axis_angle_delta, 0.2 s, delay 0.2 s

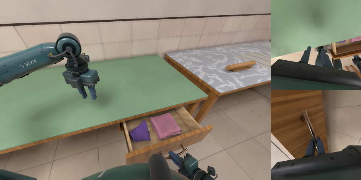R 322 -124 704, 64 57 -52, -47 -25 -85, 9. L 396 268 964, 0 0 -100, -1 -100 0, 34. Base. Camera 112 15 1273, 75 14 -65, 18 -98 0

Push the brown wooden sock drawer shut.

right position: 8.1 4.2 0.0; rotation: 0.87 -0.38 -0.31 0.4; gripper: 0.0
left position: 0.0 0.0 0.0; rotation: -0.78 0.62 0.03 0.1
base: 0.0 0.0 0.0
